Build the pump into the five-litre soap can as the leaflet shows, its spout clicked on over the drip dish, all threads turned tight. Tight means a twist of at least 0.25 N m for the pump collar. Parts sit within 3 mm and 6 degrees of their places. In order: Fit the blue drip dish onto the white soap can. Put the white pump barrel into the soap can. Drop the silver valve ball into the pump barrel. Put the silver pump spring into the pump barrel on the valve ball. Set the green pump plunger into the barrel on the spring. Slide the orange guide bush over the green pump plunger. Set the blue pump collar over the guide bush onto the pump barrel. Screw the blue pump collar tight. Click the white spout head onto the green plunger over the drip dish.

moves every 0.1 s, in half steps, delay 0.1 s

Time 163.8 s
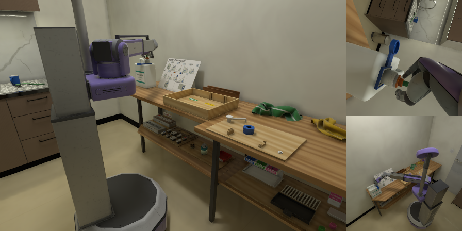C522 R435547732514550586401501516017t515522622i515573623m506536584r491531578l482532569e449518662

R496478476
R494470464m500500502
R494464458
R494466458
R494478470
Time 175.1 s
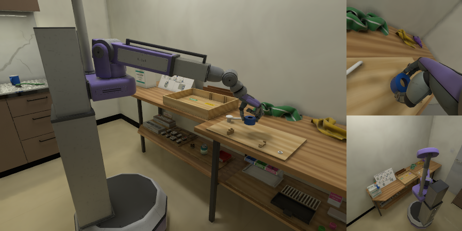C522 R588597476501600500599499484044t515518622i524576623m505577623r492528567l483530558e536543483

hold
hold
R496494512500498500500r499501497
R492490526500494500500
R484480554500490500500
R478474580500486502500
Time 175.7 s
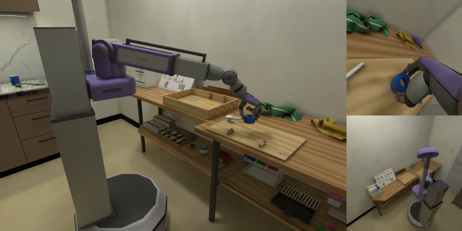C522 R588596478501600500599499486044t515518622i524576623m505577623r492529564l483531557e535541485

R473464610502480502500
R469458626502476500500
R465456636502472500500
R463458640502470500500
R463458642502470500500
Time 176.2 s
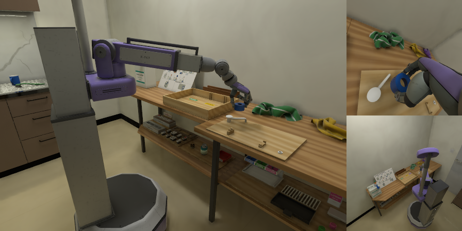C522 R581588504500600500600500503044t515518622i524576623m505577623r492529564l483531557e529534503

R461460642502470500500
R459460642502470500500
R457462642502470500500
R455462642502468498500
R453462640502468498500
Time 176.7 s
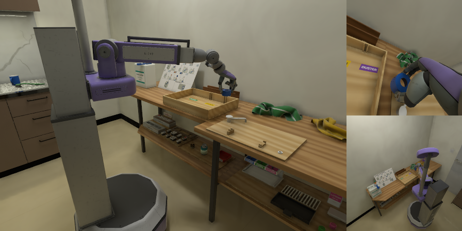C522 R572578540500600500596500528044t515518622i524576623m505577623r492529564l483531557e521526527

R451464640502468498500
R449464640504468500500
R445466638504468500500
R441466636504468500500
R439466634502468498500
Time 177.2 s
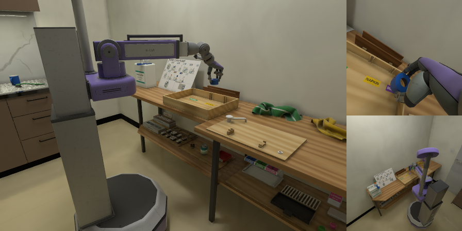C522 R560569575502600501585498553044t515518622i524576623m505577623r492529564l483531557e513519549

R435466632502468498500
R431466632502468500500
R429466630504468500500
R425466630504468500500
R423466628504468500500i497479496m501480494
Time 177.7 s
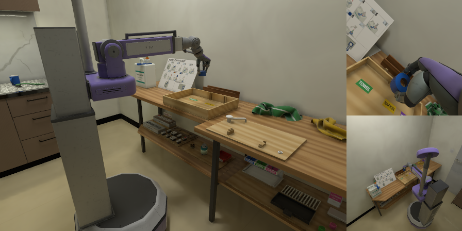C522 R544561608503600501568497573044t515518622i524576623m505577623r492529564l483531557e505513571

R419466626502466500500
R417466623502466500500
R413464621504468500500
R411464619504470500500
R409464617502470500500
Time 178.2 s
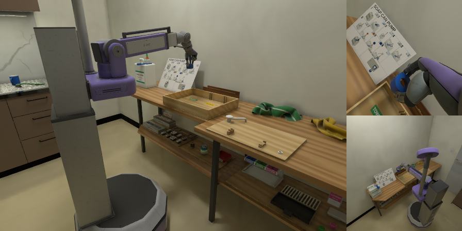C522 R524553639503600503545496589044t515518622i524576623m507577623r492529564l483531557e495506594

R407464615502468500500
R405464613502468502500
R401462611502468502500
R399460609502470502500
R399460605502470500500
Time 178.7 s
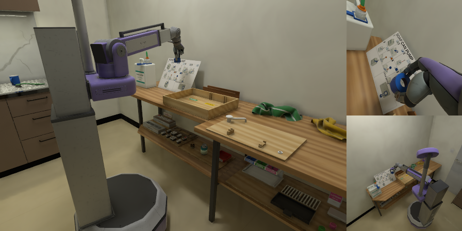C522 R501545668502600504520496598044t515518622i524576623m507577623r492529564l483531557e483499618

R397460607502470500500
R395458605502470502500
R395456601502472502500
R395456599502472502500
R395454599502472502500
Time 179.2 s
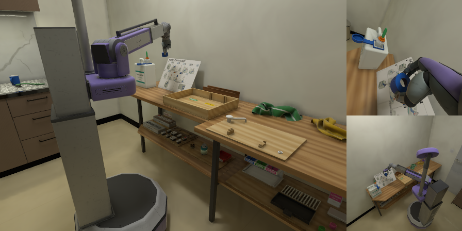C522 R475535694501600504496496600044t515518622i524576623m507577623r492529564l483531557e470491642

R395452599500472502500
R395454599500472502500
R395460595498474502500
R405474587498476502500
R416490579496478502500
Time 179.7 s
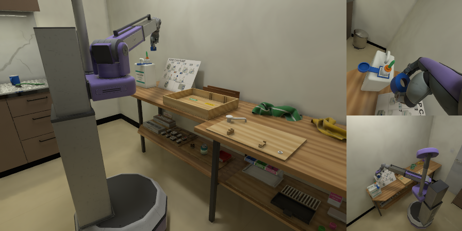C522 R449525719500600503472497596044t515518622i524576623m507577623r492529564l483531557e455481668

R436504562496484502500
R456512542496490502500
R478510520498494502500
R490504506
R498500500
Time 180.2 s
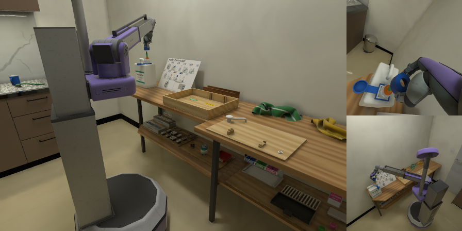C522 R435526733499600499460500592044t515518622i524576623m507577623r492529564l483531557e446481685

hold
hold
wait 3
R502496494
Rt505536487m499480494
hold
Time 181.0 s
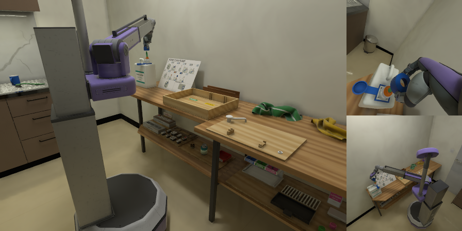C522 R435526734498600499460500592044t515518622i524576623m507577623r492529564l483531557e446481685

hold
hold
hold
hold
R498502496
R498510496500498500500
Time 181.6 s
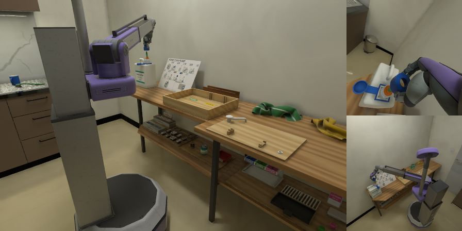C522 R435526733498600499460500592044t516517622i523576623m507576623r492529564l483531557e446481685

R498526496500494500500
R498540496500488498500
R500554496500480498500
R502562496500476500500
R504558498500476502500
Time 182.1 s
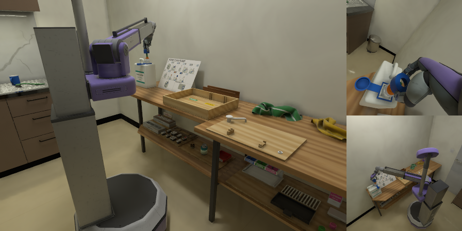C522 R434534733499600499453500588044t516517622i523576623m507576623r492529564l483531557e447488686

R502548498500478500500
R500536498500484500500t502536486
R500528496500490500500
R500522496500494500500
R500516498500496500500
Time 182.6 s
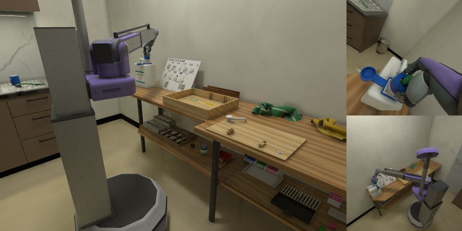C522 R435546733499600499440500580044t516517622i523576623m507576623r492529564l483531557e450498689

R500510498
R500504498500498500500
hold
hold
hold
